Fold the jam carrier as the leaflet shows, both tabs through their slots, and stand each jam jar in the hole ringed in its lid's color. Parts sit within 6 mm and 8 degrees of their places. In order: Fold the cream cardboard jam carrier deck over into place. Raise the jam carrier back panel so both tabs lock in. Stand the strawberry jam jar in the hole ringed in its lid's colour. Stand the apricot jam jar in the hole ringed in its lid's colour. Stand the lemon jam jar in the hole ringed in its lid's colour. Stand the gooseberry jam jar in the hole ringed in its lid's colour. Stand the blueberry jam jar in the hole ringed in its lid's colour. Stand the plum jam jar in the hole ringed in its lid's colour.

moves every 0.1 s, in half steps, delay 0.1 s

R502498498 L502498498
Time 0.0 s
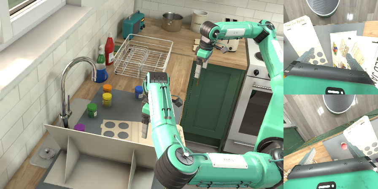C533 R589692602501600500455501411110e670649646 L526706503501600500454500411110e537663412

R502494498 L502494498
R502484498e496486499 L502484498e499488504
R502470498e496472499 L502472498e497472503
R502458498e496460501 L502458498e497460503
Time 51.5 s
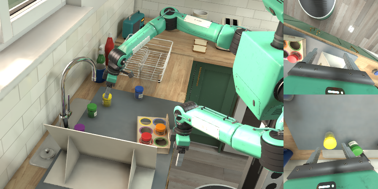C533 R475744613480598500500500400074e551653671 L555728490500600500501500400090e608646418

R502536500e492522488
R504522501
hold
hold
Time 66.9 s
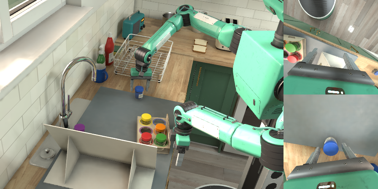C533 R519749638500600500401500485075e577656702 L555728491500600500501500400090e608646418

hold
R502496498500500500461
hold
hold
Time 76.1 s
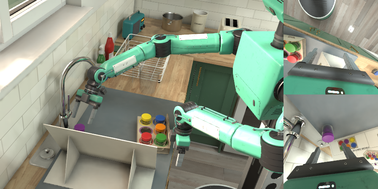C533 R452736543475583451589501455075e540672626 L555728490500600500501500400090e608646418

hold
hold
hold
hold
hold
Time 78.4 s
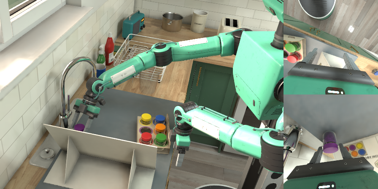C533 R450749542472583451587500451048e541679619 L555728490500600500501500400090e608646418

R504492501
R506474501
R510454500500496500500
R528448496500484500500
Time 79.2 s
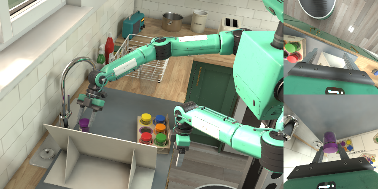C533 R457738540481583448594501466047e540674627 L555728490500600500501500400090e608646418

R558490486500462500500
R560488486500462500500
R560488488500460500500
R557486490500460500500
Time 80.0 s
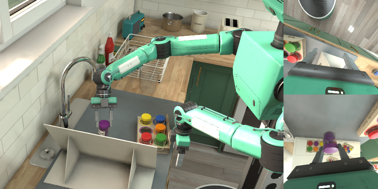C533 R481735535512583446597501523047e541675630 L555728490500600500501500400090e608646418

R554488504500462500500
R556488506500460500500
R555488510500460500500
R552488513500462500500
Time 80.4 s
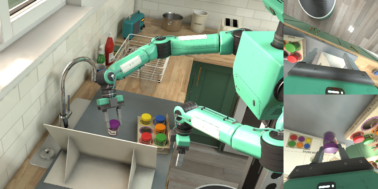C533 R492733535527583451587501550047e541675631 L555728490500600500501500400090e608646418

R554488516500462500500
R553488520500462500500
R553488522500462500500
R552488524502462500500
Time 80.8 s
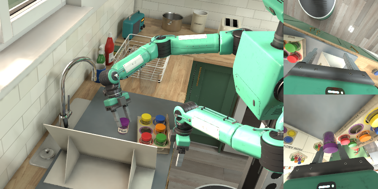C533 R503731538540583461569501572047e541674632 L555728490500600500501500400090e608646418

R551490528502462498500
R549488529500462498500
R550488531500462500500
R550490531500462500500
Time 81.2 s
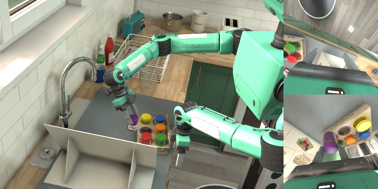C533 R514729543549583474546500589047e541673634 L555728490500600500501500400090e608646418

R550490531500460500500
R549490531500460500500
R547494531500464500500
R541512527500468500500
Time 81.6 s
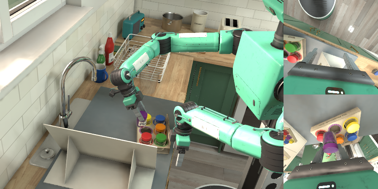C533 R524727550554583489519501598047e541672637 L555728490500600500501500400090e608646418

R534532522500472500500
R520546512500484500500
R509546506502494500500
R502526502
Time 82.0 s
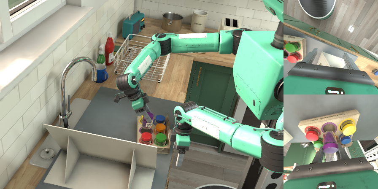C533 R531733554556583500500501600047e541675638 L555728490500600500501500400090e608646418

R502508502500500500500
R502498502
hold
hold
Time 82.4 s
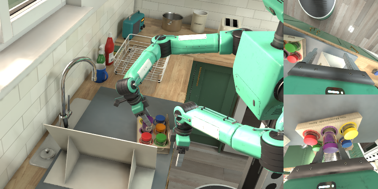C533 R531737554556583501499500600047e542676637 L555728490500600500501500400090e608646418

hold
R500498500
hold
hold
hold
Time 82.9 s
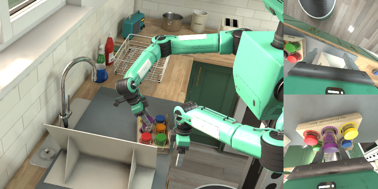C533 R530737554556583500499500600047e542676637 L555728490500600500501500400090e608646418

R501508504
R501520506
R501530504
R502534502
R502536500
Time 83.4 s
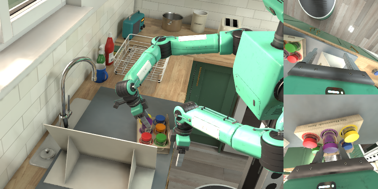C533 R530741555556583500499500600047e542678637 L555728490500600500501500400090e608646418

R502534502500500500510e501510488
R502518500
hold
hold
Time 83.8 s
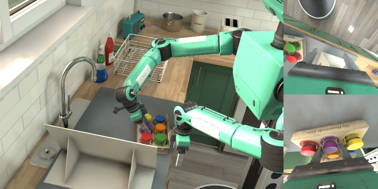C533 R530748554556583500499500600057e542680635 L555728490500600500501500400090e608646418

R502494502
R502478502
R502458502
R503434503
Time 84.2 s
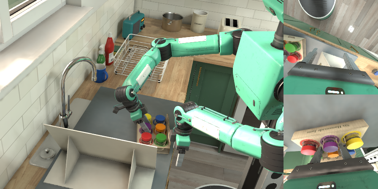C533 R530746554556583500499500600057e542680636 L555728490500600500501500400090e608646418

R503418503
R503406503
R504408501
R504424501
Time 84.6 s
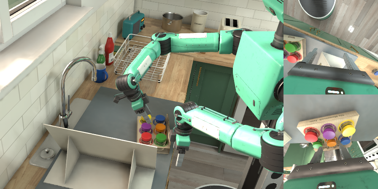C533 R530730555556583500499500600057e541672638 L555728490500600500501500400090e608646418

R502442500
R502468502
hold
R503498503
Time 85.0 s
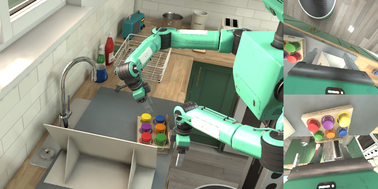C533 R530718554556583500499500600057e540666639 L555728490500600500501500400090e608646418

hold
hold
hold
hold
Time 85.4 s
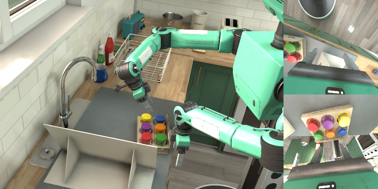C533 R530718555556583500499500600057e540666639 L555728490500600500501500400090e608646418

hold
hold
hold
hold
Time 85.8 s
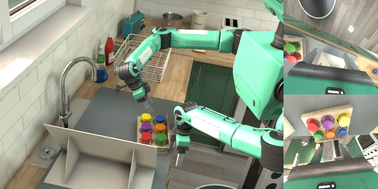C533 R530718555556583500499500600057e540666639 L555728490500600500501500400090e608646418

done
